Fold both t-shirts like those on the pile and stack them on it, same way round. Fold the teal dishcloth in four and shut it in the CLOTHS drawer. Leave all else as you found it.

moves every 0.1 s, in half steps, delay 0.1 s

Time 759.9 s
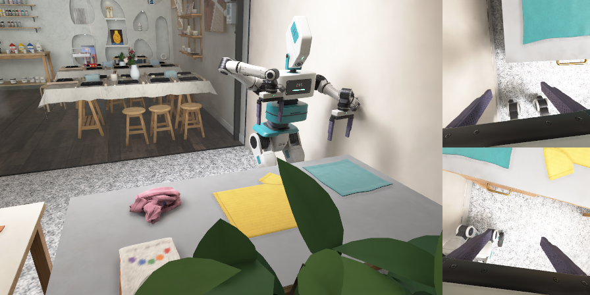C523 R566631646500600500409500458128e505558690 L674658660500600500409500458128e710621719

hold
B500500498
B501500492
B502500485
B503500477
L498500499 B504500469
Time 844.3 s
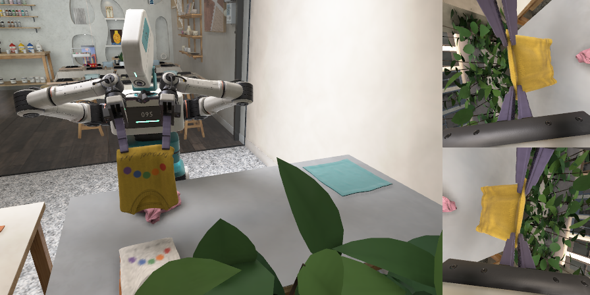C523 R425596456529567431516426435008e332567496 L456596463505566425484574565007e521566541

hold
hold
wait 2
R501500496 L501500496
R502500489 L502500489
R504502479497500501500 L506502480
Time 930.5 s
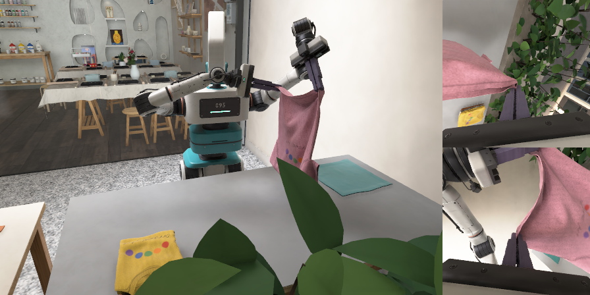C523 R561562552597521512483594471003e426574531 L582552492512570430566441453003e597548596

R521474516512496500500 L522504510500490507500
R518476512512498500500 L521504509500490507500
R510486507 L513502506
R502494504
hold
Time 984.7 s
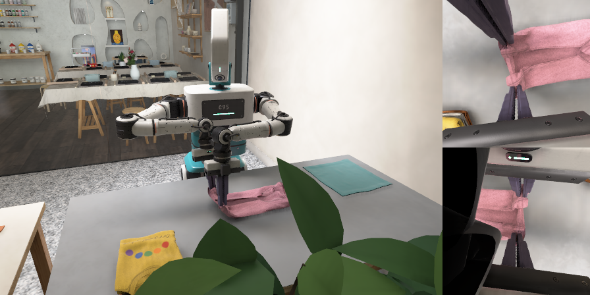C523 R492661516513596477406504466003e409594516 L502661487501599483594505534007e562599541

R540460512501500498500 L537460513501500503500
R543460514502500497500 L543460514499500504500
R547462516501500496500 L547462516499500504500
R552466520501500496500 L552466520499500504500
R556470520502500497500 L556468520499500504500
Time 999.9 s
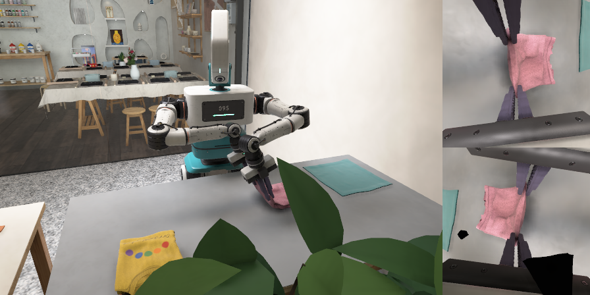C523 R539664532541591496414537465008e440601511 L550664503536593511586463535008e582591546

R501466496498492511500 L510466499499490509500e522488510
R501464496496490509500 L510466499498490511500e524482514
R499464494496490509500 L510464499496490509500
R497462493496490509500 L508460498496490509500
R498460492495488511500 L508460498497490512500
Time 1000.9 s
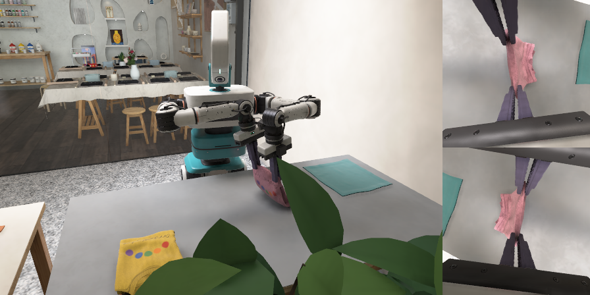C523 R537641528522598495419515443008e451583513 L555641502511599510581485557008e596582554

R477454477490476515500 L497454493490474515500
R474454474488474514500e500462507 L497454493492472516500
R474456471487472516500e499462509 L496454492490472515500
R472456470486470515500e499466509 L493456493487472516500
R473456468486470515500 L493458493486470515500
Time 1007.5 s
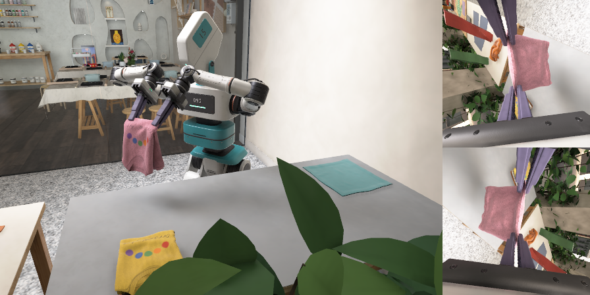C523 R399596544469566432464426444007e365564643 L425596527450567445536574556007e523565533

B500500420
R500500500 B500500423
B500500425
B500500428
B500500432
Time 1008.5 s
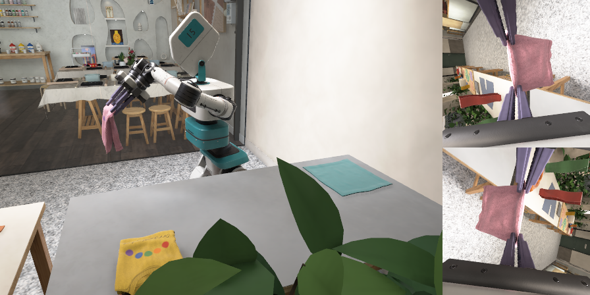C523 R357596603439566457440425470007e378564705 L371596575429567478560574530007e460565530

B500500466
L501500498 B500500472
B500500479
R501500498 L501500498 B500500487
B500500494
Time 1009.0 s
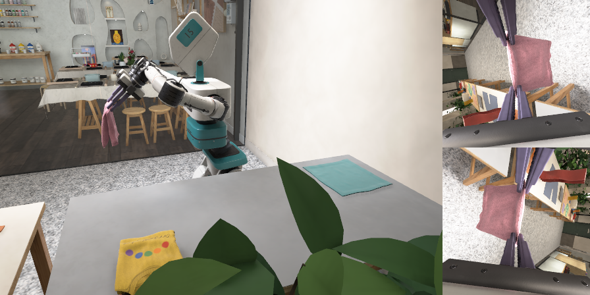C523 R353596617434566464437425477007e383564714 L364596588427566486563574523007e450565533

L501500498 B505500499
R500500500498500499500 B516500500
R497502498 B529500500
B541500500
L497502498 B550500500
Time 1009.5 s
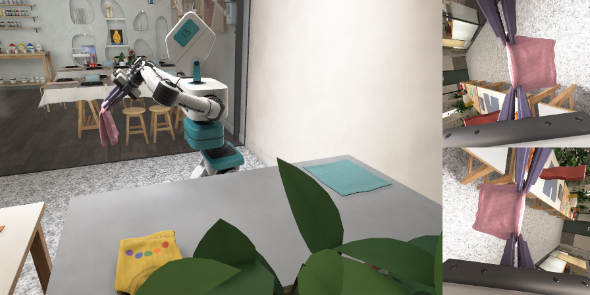C523 R347595616434566464437425478007e378564713 L358596587426566487563575523007e443565531

B556500500
B560500500
B561500499
B558500499
B552500500
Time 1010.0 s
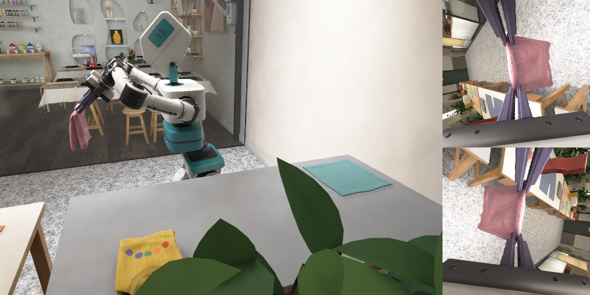C523 R314596604434566464437426478007e342565700 L324596575426567487563574523007e407565518

B545500500
B535500500
B523500500
B510500500
B502500503
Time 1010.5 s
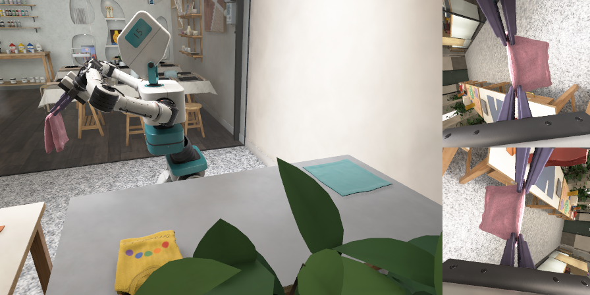C523 R295596598435567464437426478007e327565695 L306596568427567487563574523007e391565513

B500500509
B502500516
B505500523
L501500498 B508500530
R501500498 L501500498 B509500536
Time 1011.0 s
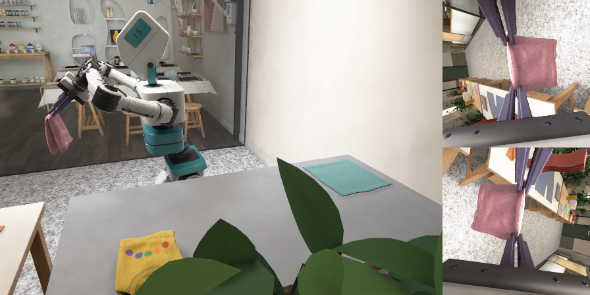C523 R296596591436566461438426475007e322565690 L308596562427566484562574525007e396565511

B510500543
L501500498 B511500549
B512501554
B513501559
R501500498500498500500 B514501564
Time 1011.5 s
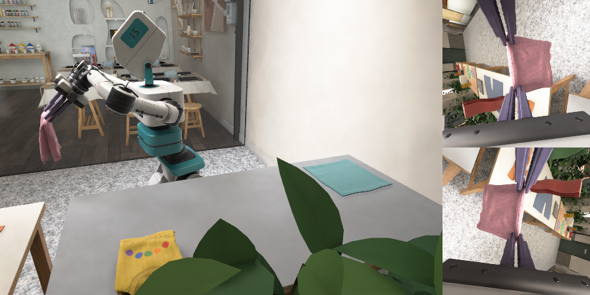C523 R299596566444566451443426465007e308564668 L316596540431566471557574536007e412565504

B515501569
B516501572
L501500498500498500500 B516501575
B517501578
B517501580
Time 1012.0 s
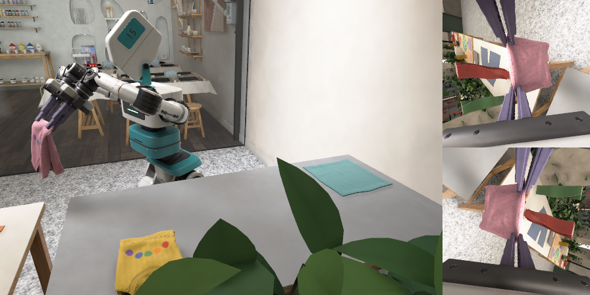C523 R313596530460567437455426450007e294565630 L337596509442566454545574550007e438565500

R501500498 B517501581
B518502581
B518502581
B517501581
B517501579
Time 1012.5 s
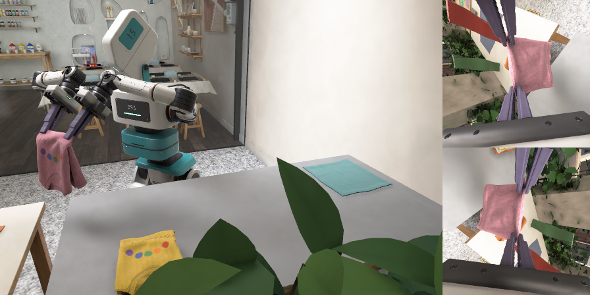C523 R341596494481567428473426439007e292565584 L370596482459566437527574561007e469565505

B517501577
B516501575
B516501572
R499498502 B515501568
B514501564
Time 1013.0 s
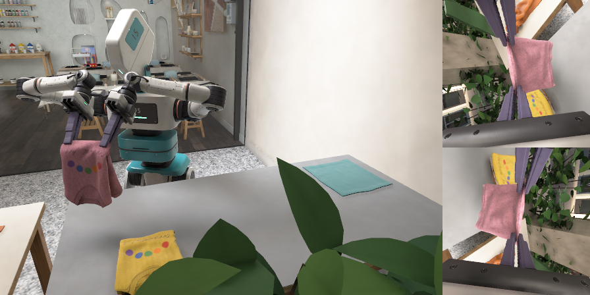C523 R380596469506566426494426433007e306565534 L411596466481566428506574567007e500565522

B513501559
B512500554
B510500549
B509501542
R499500502499500502500 B508501536
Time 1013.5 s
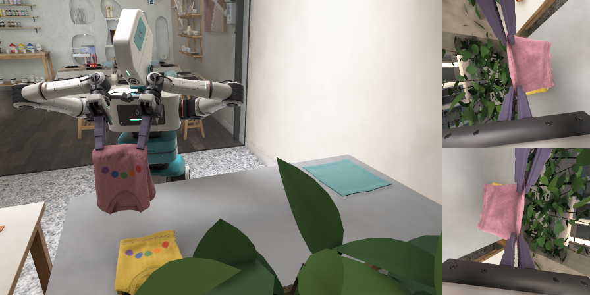C523 R407596460520567428507426433007e319565513 L438596463496566425493574567007e512565533

B506500529
R497500501 L497500501 B505500523
L497498501 B504500516
R498500499 L498500499 B502500508
R498500499 L498500499
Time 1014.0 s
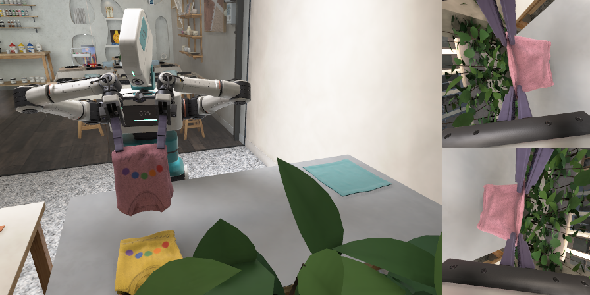C523 R422596457527566430514426435007e329564501 L452596464504566425486574565007e519565541

hold
hold
hold
hold
hold
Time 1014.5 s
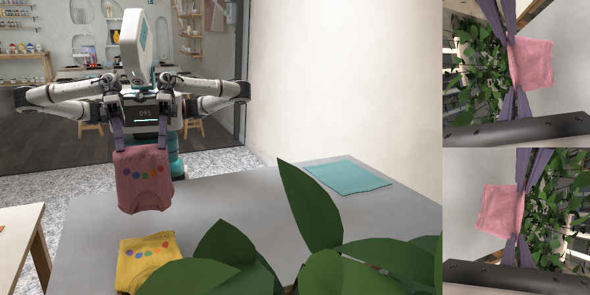C523 R422596457527566430515426435007e329565500 L452596464504566425486574565007e518565541

hold
L500500500
hold
hold
hold
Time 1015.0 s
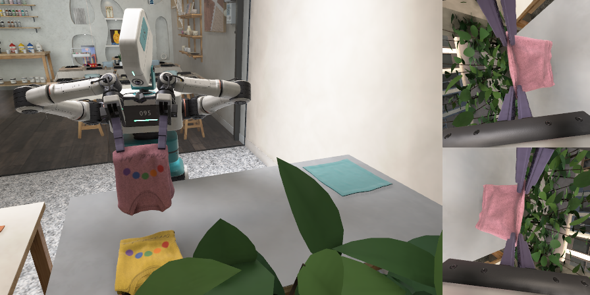C523 R422596457527566430515426435007e330565500 L452596464504566425486574565007e518565541

hold
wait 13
R502500494 L502500494
R504500486 L504500486
R506502480498498499500 L506500480497498501500
R506502476 L508500477
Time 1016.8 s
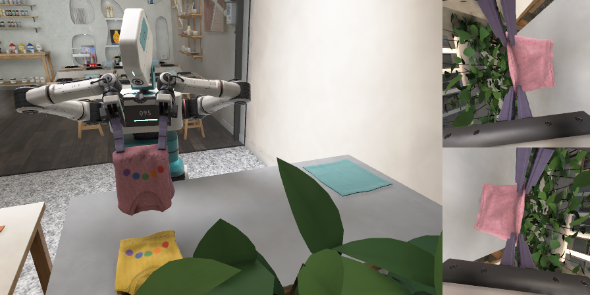C523 R423596454528566430515425435007e330565500 L453596461505566425485575565007e518566541

R508500469498498499500 L509500472497498501500
R511500464497498501500 L511500469
R512502460496498499500 L513500463496498499500
R513502458496498499500 L513502458494498498500
R514502454496498499500 L512502456496498499500
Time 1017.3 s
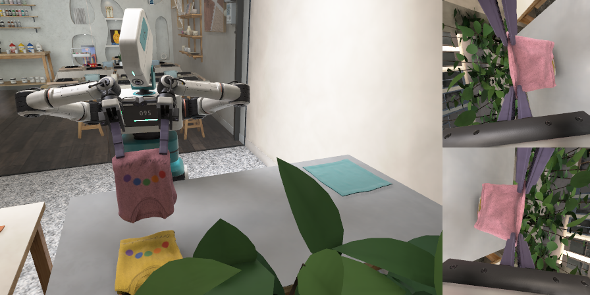C523 R425596445529564429515424437007e332567498 L456596453506564423485576563007e517567539

R514500449494498498500 L515502452496498499500
R516502446494496498500 L516502451494496498500
R517504444494496498500e514508493 L515504448494496498500e488504490
R516504443494498498500 L516504446494498498500
R517502444494498498500 L516502446493498500500
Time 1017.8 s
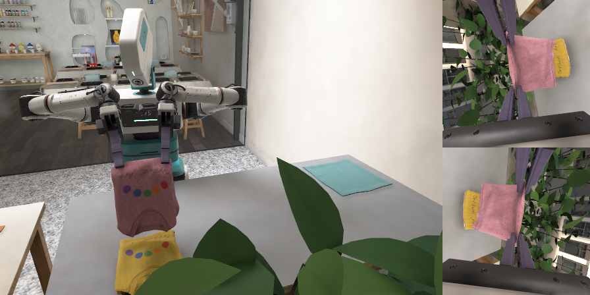C523 R430597431532561427516421441006e336570496 L460597439509561421484579559007e514570536

R518504443494496498500 L517504444493496500500
R518506440492496497500 L517504444494496498500
R516506439492498497500 L517504444492498497500
R517504442492498497500 L517506444491498499500
R517506444492498497500 L516508446493498500500
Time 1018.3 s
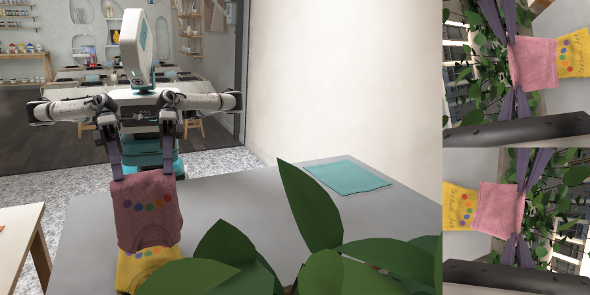C523 R435598414535556425516418446006e343575494 L465598423512556418484583554007e510573531

R517508444492498497500e527510496 L515508448492498497500
R516508446492496497500 L516510451492496497500
R514510449492496497500 L516510451492496497500
R515512452492498497500 L514512454494498498500e477510485
R514512454494498498500 L512512456493498500500e479508488
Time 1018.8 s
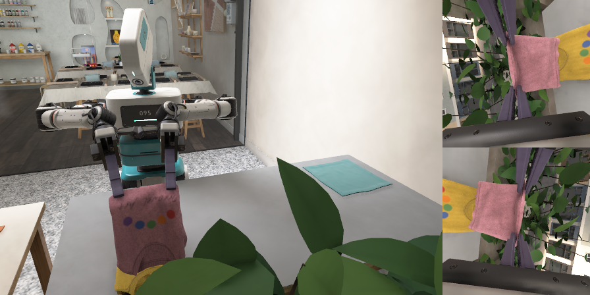C523 R440602398538550422516414452006e353580492 L470602407515551415485586549007e503578525

R512512456494498498500 L512510460491498499500
R512512460492498497500 L511512462492498497500
R511512464492498497500 L511512464494498498500
R510510466494500498500 L509512468494498498500
R508510469496500499500 L509510472
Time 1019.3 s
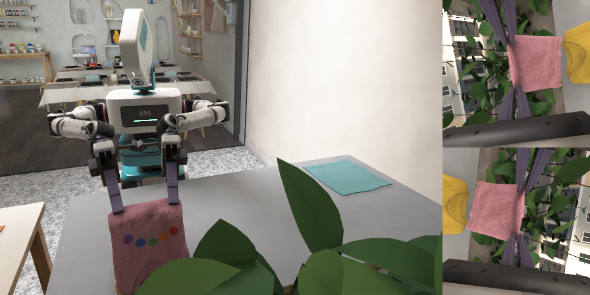C523 R443605388540546421515411456006e360584492 L473605398517546413485589544007e498581522

R508510474496498499500 L508510477496500499500
R505508477496498499500 L506508480496500499500
R506508480497500498500 L505508482496498499500
R505504484497500498500 L504506486
R502504489 L502502489
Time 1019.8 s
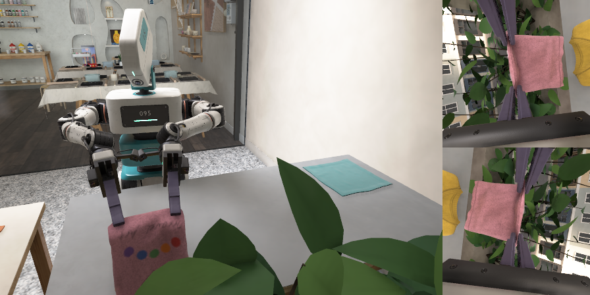C523 R445608381542543420514410459006e369588493 L474608391518543411485590541007e492585520

R502502494 L503500495498500499500
hold
R500500500
R500500500498500499500
hold
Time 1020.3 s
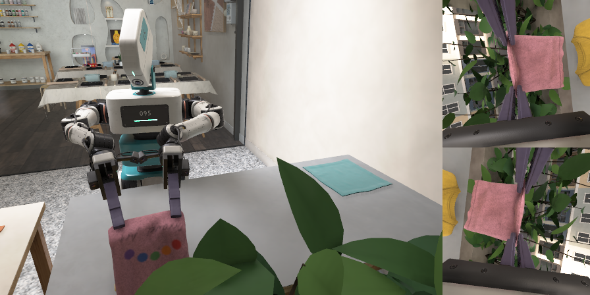C523 R445608380542542420514410460006e371588493 L475608391518542411486590540007e491585520

hold
hold
hold
hold
hold
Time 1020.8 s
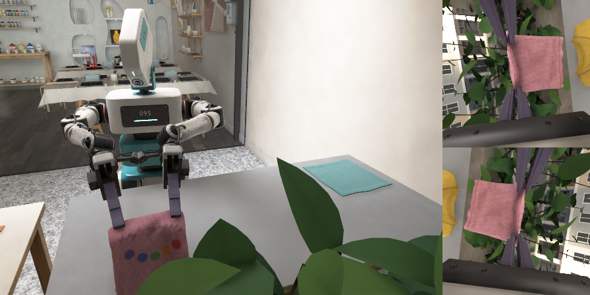C523 R445608380542542420514409460006e370588493 L475608391518542411486590540007e491585520

hold
hold
L500500500
R499506502 L499506502
R498514503 L498514503
R497520505 L497520505
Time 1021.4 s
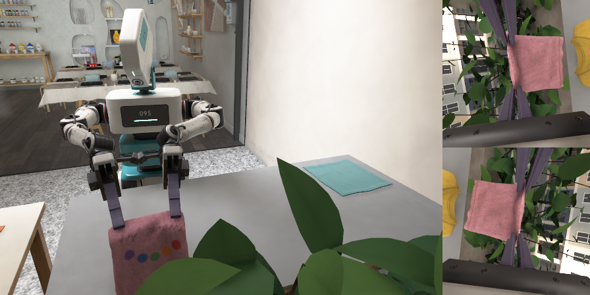C523 R445609381542542420514409460006e369589492 L474609391519542411486591540007e492586520

R495520504 L497522505
R496520507 L497520508
R496520509 L495520511
R494522513 L495520511
R493520514e474496495 L494520513
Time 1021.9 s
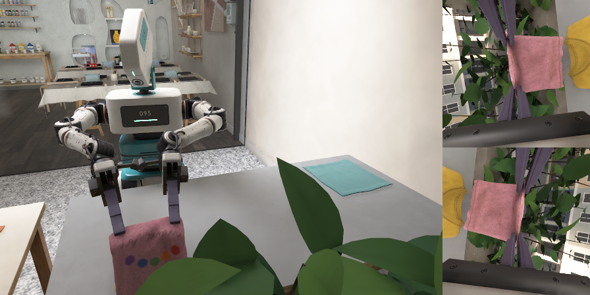C523 R444615382542542419514409460006e365591491 L473615393518542411486591540007e494588520

R493518514e477498495 L495518516
R493512517 L494514520
R492512523 L492512523
R489510528 L490510527
R488508533 L489508531e519494508
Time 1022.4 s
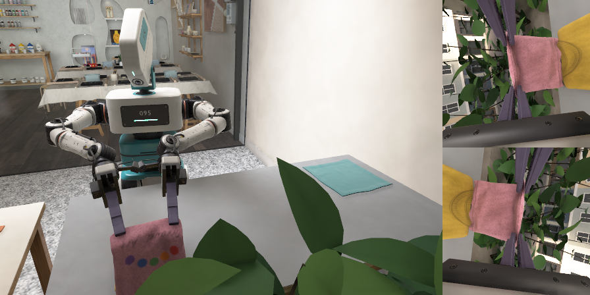C523 R442619389542542419514409460006e355592490 L471619399518542411486591540007e500589522

R489508536 L490508534e519492508
R487508534 L489508536
R487510534 L487510534
R489510536 L487510534
R489512536502500501500 L486512536
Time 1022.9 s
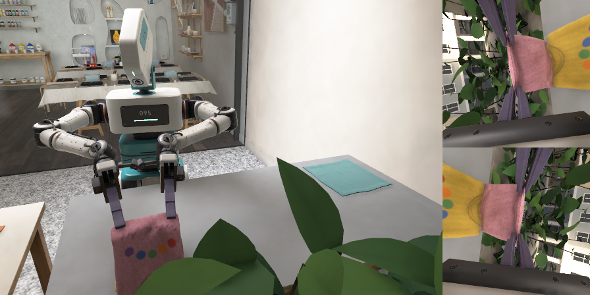C523 R438621398542542419514409460006e346593490 L468621408518542411486591540007e504588524

R487514534 L487512537
R487514534502500501500 L489514536502500501500
R489514536e476500503 L487514534
R487514534502500501500e479498503 L489516536503498502500
R487518534503500502500 L490520534504498501500
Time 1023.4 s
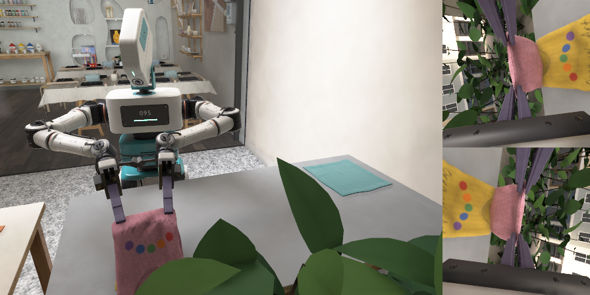C523 R435625408542543420514410459006e338594491 L464625418518543412485590541007e509589527

R488522533503500502500 L488522533504500501500
R489526531504500501500 L488524533
R489526531504500501500 L489524531503500502500
R490526529505500503500 L489526528504500501500
R490528527505500503500 L490526527506500502500e502502501
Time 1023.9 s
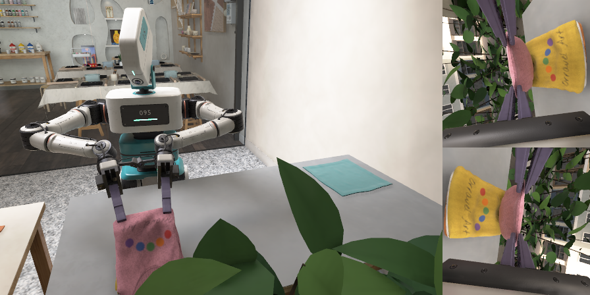C523 R431632418541547422516412456006e332597493 L461632428518547413484588545007e511592528

R491528525504500501500 L492528523e502502501
R492530523504500501500 L493528522503500502500
R494530520505500503500 L493530522505498503500
R494530520505500503500 L494530520506500502500
R493530517506500502500 L493530517506500502500
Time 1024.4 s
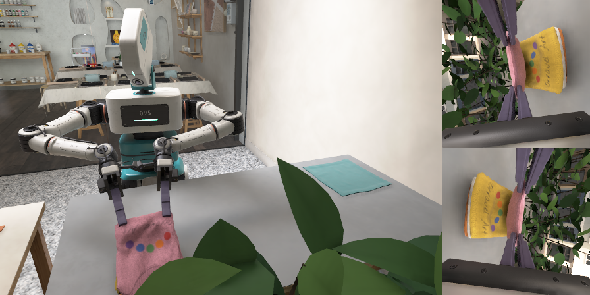C523 R429640423540551424517414452006e330599493 L459640434517551415483586548007e511593528

R495530516506500502500e497500501 L495530516506500502500
R495528511505500503500 L494528513
R496526509503500502500 L498526511503500502500
R496526509503500502500 L496526509505500503500
R496526509503500502500 L496526509
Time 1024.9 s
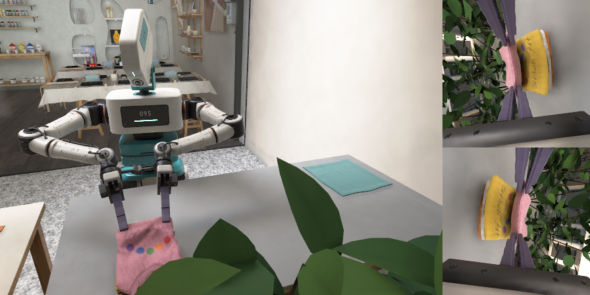C523 R428648427539555426519417448006e329601494 L457648438516555418481583552007e512598528

R497524508504500501500 L498524506503500502500
R498522506504500501500 L498522506e498500499
R498520503 L499520504504498501500e497498498
R499520504503500502500 L498518503
R498518503 L498518503502500501500
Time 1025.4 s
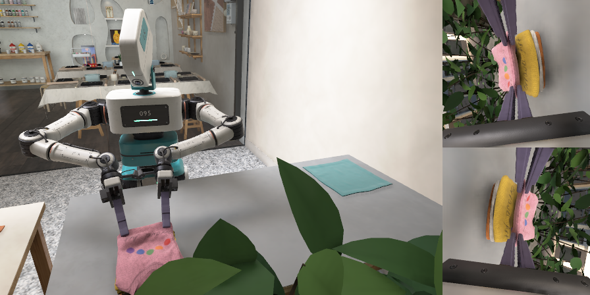C523 R427654429539557428519418446006e329603494 L457654439516558420480581555007e511599528

R499514502 L499516504502500501500
R499508502
L500502500
R500500500
hold
hold
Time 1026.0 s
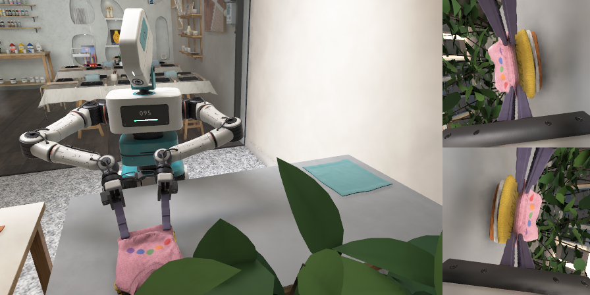C523 R427656429538558428519419445006e329604494 L457656440516558420480581555007e511600528

R498500506 L498500506
R498502511 L495502511
R494502513 L497502512
R495502511502500501518 L497502512500500500518
R497502508 L497502508
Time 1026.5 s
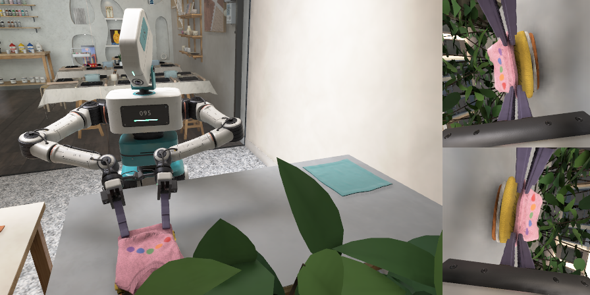C523 R426657431538558428520419445006e328605494 L456657442516558420480581555007e511600528

hold
hold
hold
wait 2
R501496498 L500496500
R500494500 L500494500
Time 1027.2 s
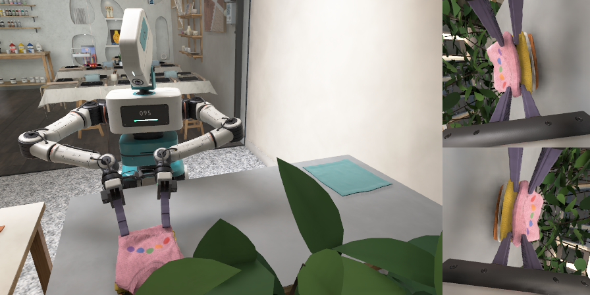C523 R426657432538559428520419444024e328605494 L456657442516558420480581555025e511601528

R500494500 L500494500
R500494500 L500494500
R497496505 L499494504
R495498511 L496496509
R496498514 L496498514
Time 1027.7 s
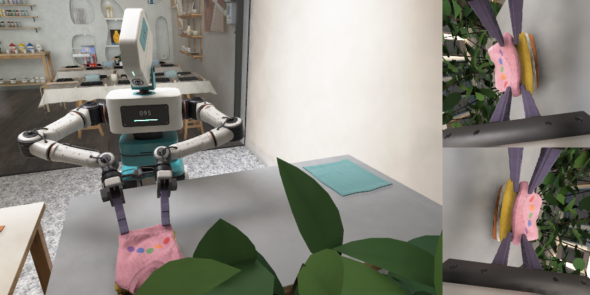C523 R426655433538559428520419444024e327604495 L455655443516558420480581555025e512600528

R496496517 L493498517
R492496519 L492496519
R491494521 L494494520
R492494523 L492492523
R494490524 L491490525
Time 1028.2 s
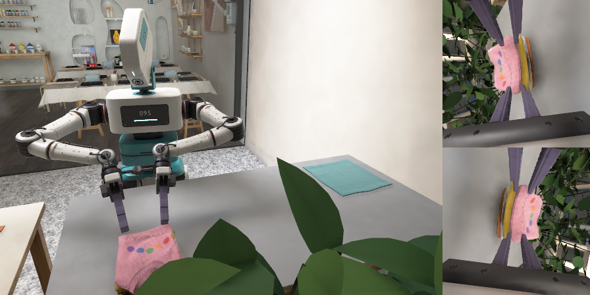C523 R424654438538559428520419445024e325604496 L454654448516558420480581555025e512600528

R490488527 L490488527
R489484528 L491484528
R489474531502500501500 L490474529503500499500e503478499
R489466531504500501500e488474504 L489466531506500502500e501474498
R488458533506500502500e489468502 L487458534506500502500e501474498
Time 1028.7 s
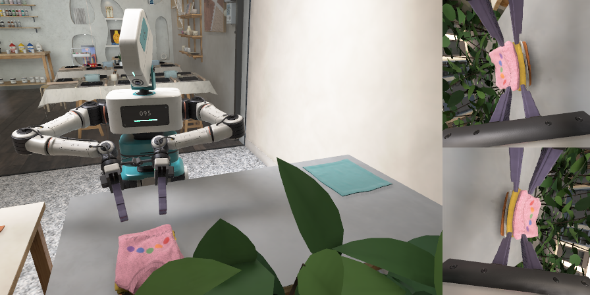C523 R421648447538560429520420443024e320600497 L450647457515560421480580557025e512596529

R490454534506500502500e491466503 L487456534506500502500e502468501
R489458536508500503500 L487458534508500503500e502472501
R486460536508500503500 L489458536508500503500
R487464537508500503500 L492462538508500503500
R487466537509502504500 L494468539508500503500
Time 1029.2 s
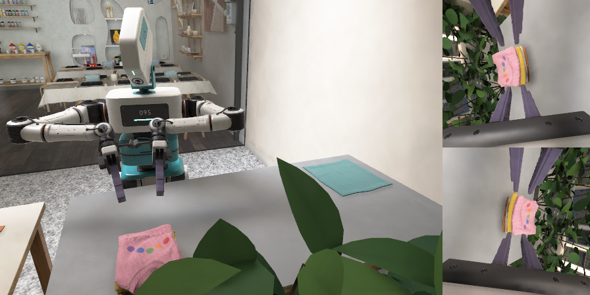C523 R417636457537565433522424438024e317592498 L447636468513565425478575562025e513589529

R486468536509502504500 L498468539508502503500
R485472538509502504500 L501470539509502504500
R486472536509504504500 L504472538511502502500
R488474533508504503500 L505476537509504501500
R488478533508502503500 L507478533508504503500
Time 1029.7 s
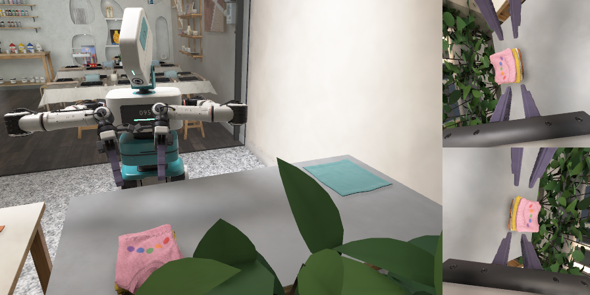C523 R414628466533571438522430432024e317586499 L447628478510571430478570568025e515585531

R487480530509502504500 L508480532508502503500
R490482527508504503500 L506482528509502501500
R492486523506504502500 L505486522508502503500
R494492513 L503492514
R499496502502500501500
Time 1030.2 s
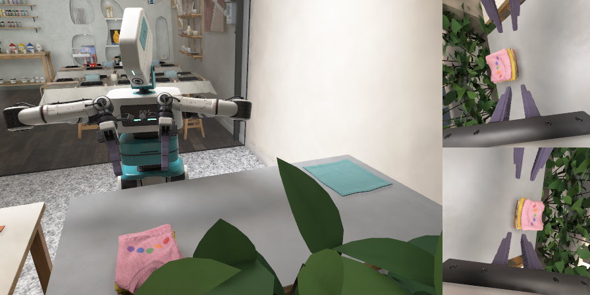C523 R411623474530576442522435427024e317582500 L449623485506576435478564573025e519582535

hold
hold
B499500501
B492500508
B479500522
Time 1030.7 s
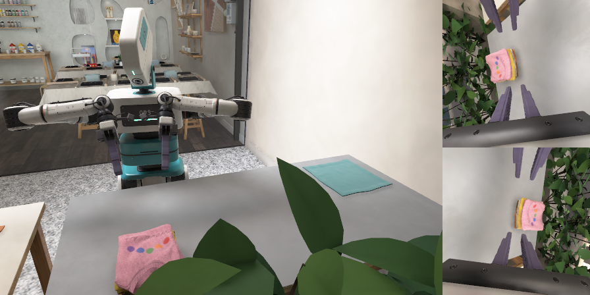C523 R411624475530576443523436427024e318581500 L450624487507576435477564573025e519581537

R501498506 B465499537
B454498548
R501498503 L501498503 B446497556
B443497560
B444497559
